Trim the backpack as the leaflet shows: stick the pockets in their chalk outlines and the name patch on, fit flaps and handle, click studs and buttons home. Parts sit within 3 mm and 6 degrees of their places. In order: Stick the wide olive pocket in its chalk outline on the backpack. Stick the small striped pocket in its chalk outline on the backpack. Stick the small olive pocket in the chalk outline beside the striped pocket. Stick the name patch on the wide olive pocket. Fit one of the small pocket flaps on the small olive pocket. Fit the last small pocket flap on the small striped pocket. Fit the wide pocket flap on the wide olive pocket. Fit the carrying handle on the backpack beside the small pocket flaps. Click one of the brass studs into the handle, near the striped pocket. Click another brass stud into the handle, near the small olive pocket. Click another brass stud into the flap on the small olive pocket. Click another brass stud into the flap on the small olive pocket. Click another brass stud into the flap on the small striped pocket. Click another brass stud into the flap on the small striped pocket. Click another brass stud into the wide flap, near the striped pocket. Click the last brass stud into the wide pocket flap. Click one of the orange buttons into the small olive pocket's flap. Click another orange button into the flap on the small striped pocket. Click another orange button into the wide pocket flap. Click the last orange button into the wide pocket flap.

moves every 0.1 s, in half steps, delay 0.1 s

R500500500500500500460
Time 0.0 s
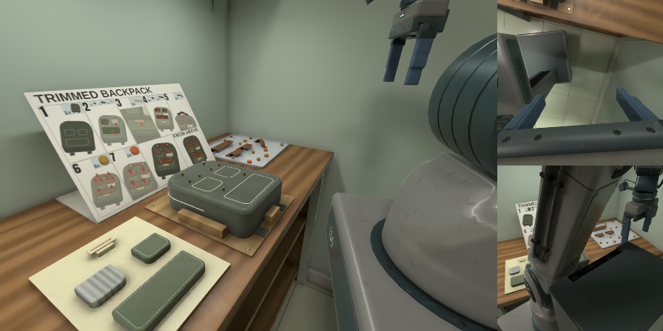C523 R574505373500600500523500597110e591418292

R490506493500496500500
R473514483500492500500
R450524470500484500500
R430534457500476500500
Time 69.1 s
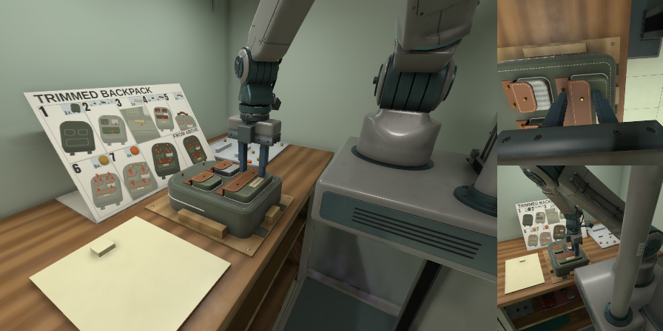C523 R500558373500600500587500450040e535440317

R502462520500496500500
R506478556500490500500
R508496590498484499500e448490559
R509500607498480499500
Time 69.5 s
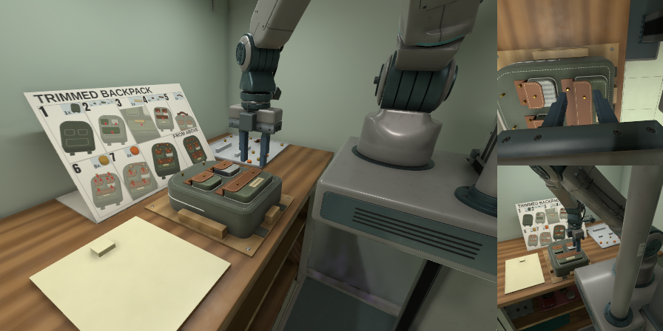C523 R501552380500600500589500454040e532436324

R512500612500476500500
R511502614502474501500
R511506616502474501488
R511508614501474498500e442512593
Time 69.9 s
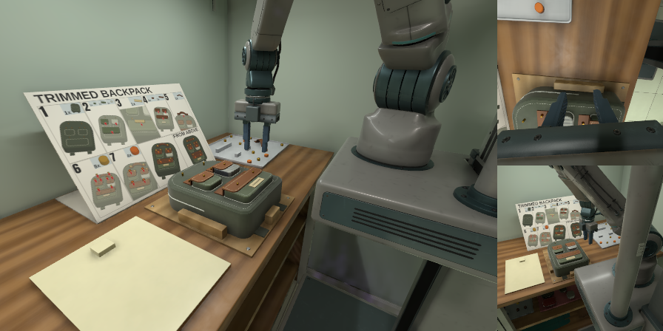C523 R503553404499600500596500470039e520435344

R511510614501474498500e447518592
R512514612500474500500e454520597
R512516612500474500500e461522599
R511514614502474501500e468524599
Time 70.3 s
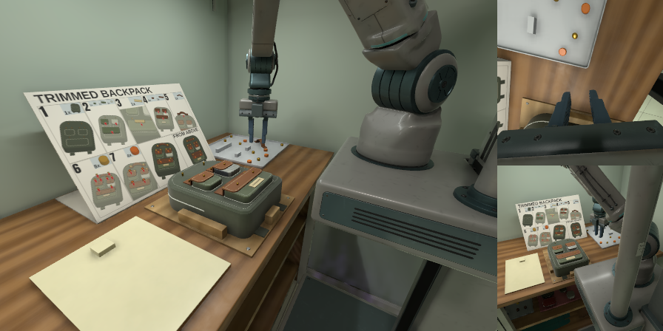C523 R506555428500600499599500489028e510439365

R509514614502474501500e475528597
R510514612500474500500e480530599
R512514612500474500500e485534596
R511514614502474501500e492536596
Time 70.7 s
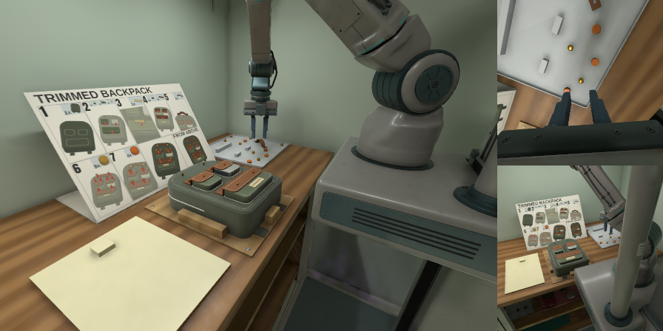C523 R508558452501600500600499508028e505446386

R512516612501474502500e497538593
R510514612499474502500
R510516610500476500500
R510518605502476501500
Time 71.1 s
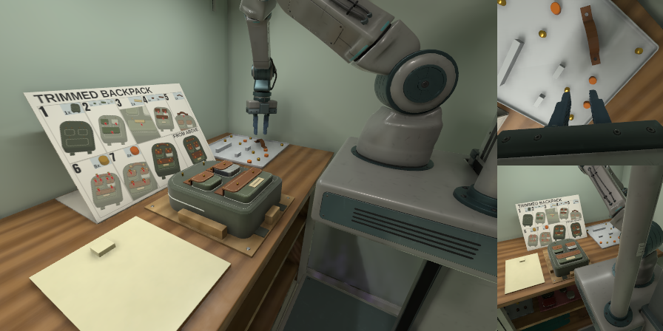C523 R511561476500600499596500527028e505454406

R509522586502482501500
R506526556502490501500
R502522528
hold
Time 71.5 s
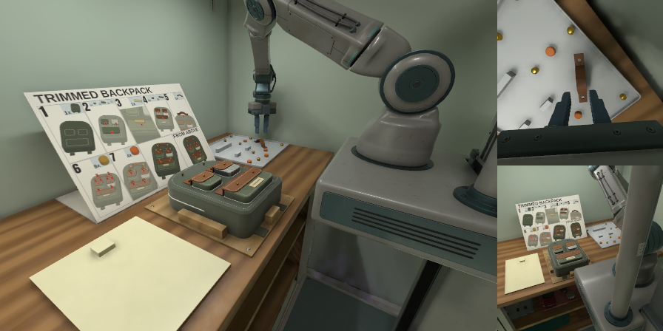C523 R512566492500600500593500538028e507461417

hold
R500500500
hold
R500508500e494510500
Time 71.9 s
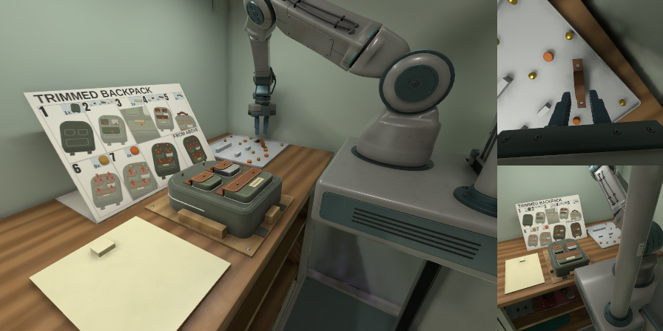C523 R512567492500600500593500538028e507461417

R499518498
R499528498
R501532498
R500528500
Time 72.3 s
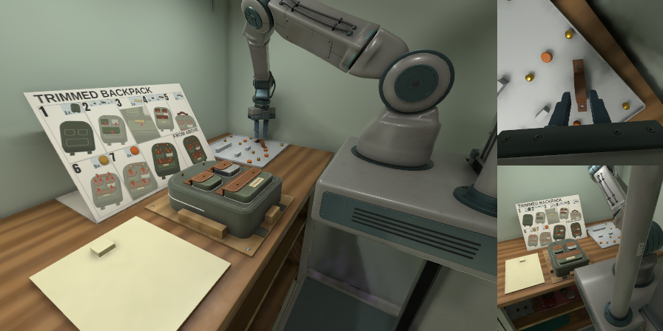C523 R512572492500600500593500538028e506465418

R500522500
R500512500
hold
R500500500
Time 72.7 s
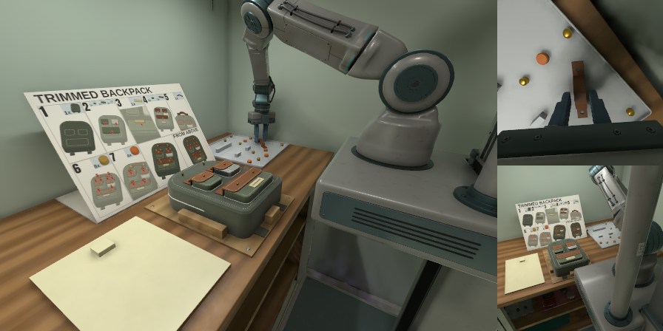C523 R512575492500600500593500538028e505466419

R500500500500500500480
hold
hold
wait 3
R500484500
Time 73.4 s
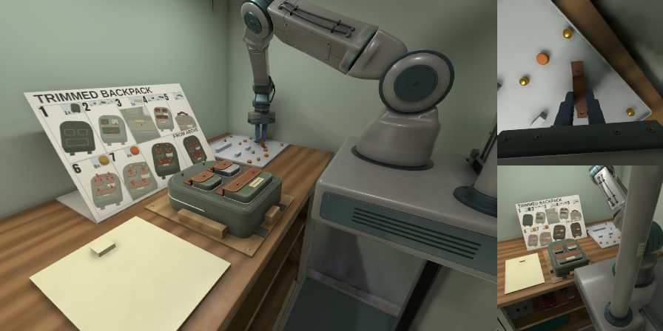C523 R512575492500600500593500538018e506466419

R499464498
R491450481500504500500
R482448457500510500500e492464451
R469456432498516499500e484464430
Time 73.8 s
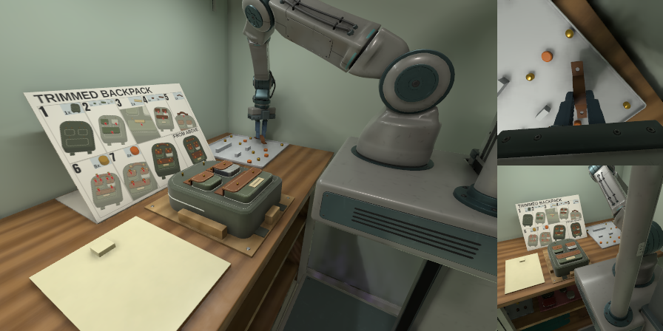C523 R511568489500600501593500536018e505460413

R461466415498522499500e481466417
R458474406500524500500e483468411
R456476403500524500500
R456476405500524500500
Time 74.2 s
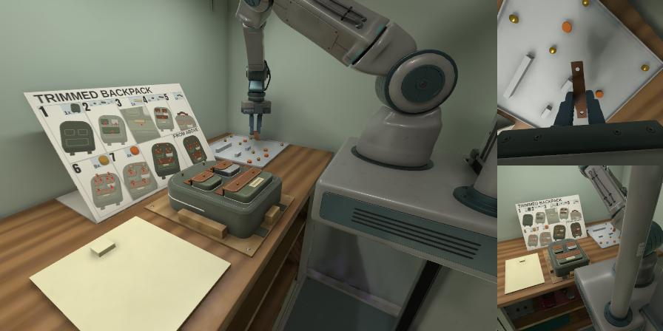C523 R503561471500600501598500521018e502453395

R456476405498524499500
R458476406498522499500e498482410
R456476405498522499500e500486406
R456478405500524500500
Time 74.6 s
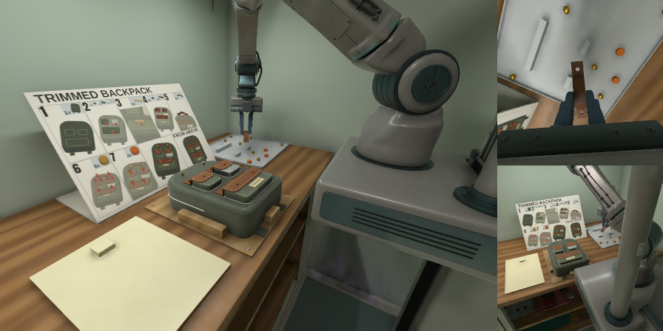C523 R493556452500600500600500504018e502448376

R456478405500524500500
R458478406500524500500
R456480405498524499500e516496413
R456484403498524499500e516504415
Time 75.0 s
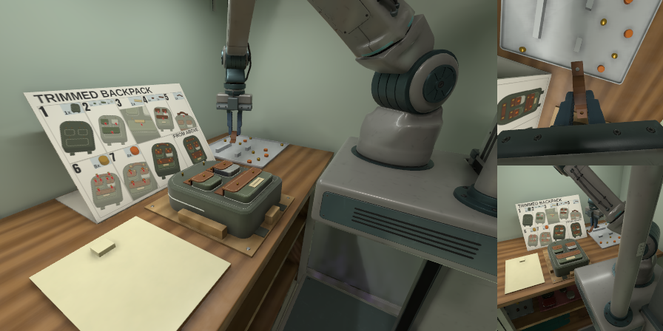C523 R484551431500600500599500486018e506445357

R455490402500522500500e519506418
R456494403500524500500e520508422
R456498403500524500500e518512426
R455502402500524500500e519516431
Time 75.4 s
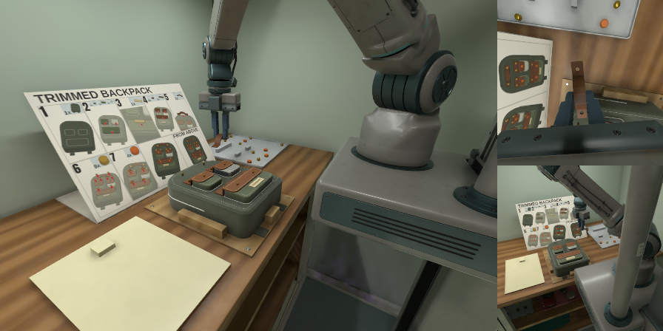C523 R474549411500600500595500469018e510447340

R455504402500522500500e518520434
R457506407498522499500e516522440
R461510417498520501500e513522450
R474520442499514502500
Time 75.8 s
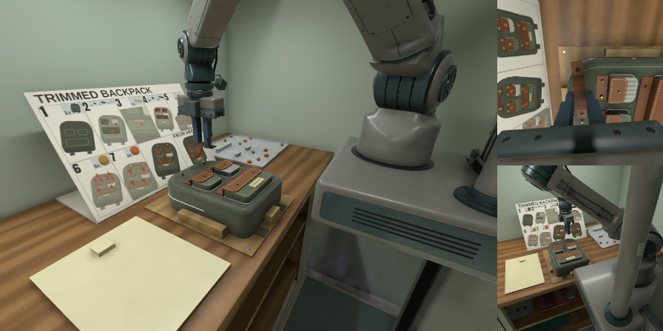C523 R465550391500600500589500454018e513452327

R487524469
R495518488
hold
hold
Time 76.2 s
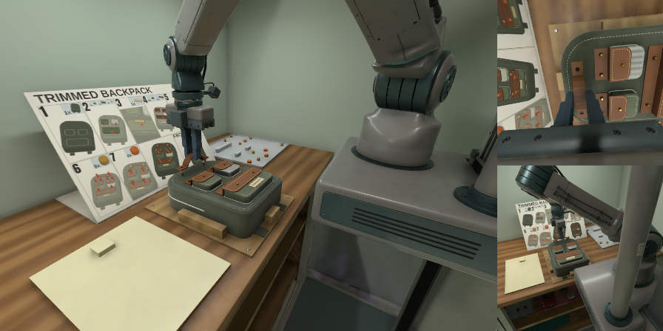C523 R462554385500600500587500450018e513454325

hold
hold
R500508500
R500516500
R500520500501500498500
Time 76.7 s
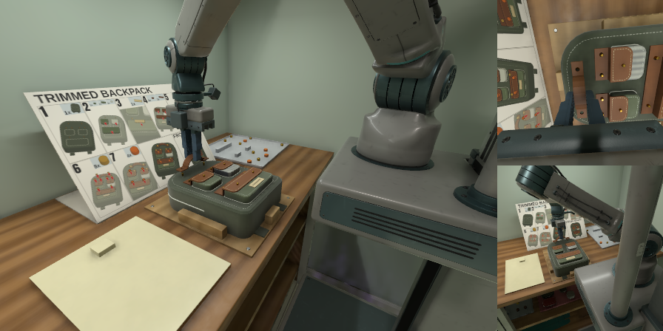C523 R462555385500600500587500450018e512455325

R500516500
R500514500
R500512500
hold
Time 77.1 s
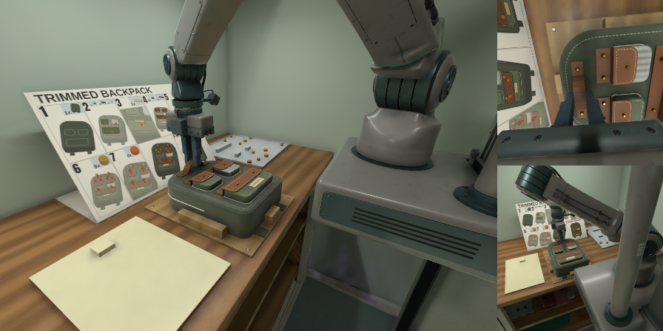C523 R462558385500600500587500450018e511456325

hold
R502502501500500500510
hold
hold
R500500500
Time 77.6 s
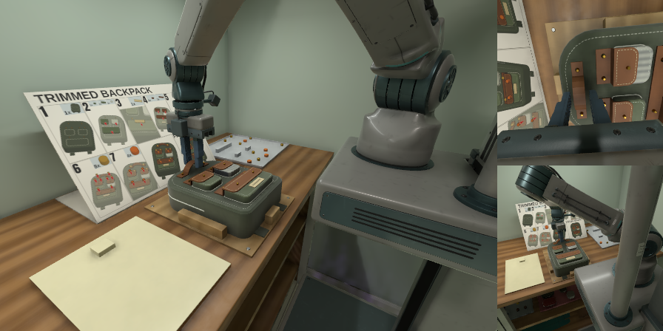C523 R462559385500600501587500450028e511457325

R500496500
R500478500
R501460504500498500500
R507466525500484500500
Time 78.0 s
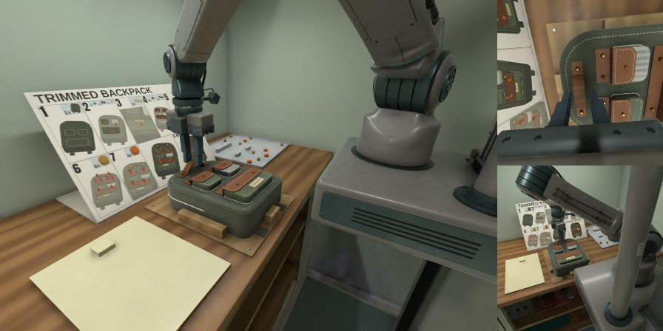C523 R462554385500600501587500450028e512454325

R514486548502466501500e493484529
R519498562502452499500
R519498562504442499500
R519496560504438499500
